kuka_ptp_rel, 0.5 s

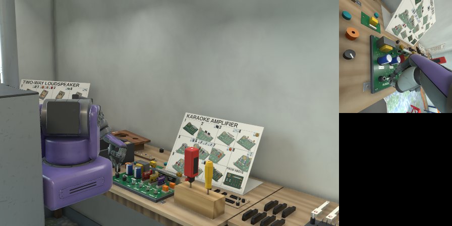R joints -46 78 40 -34 -94 86, 445 258 79, -25 -19 -95, 71 -70 -5, 0, tips 20 41 122, 22 57 121, 6 29 74, -8 26 70, -18 29 63. Torso joints 690. Base. Camera -558 -982 646, 72 67 -21, 69 -73 3

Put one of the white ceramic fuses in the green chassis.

PTP_REL {A1 -0.97, A2 -1.09, A3 -5.6, A4 -1.78, A5 2.05, A6 3.29}
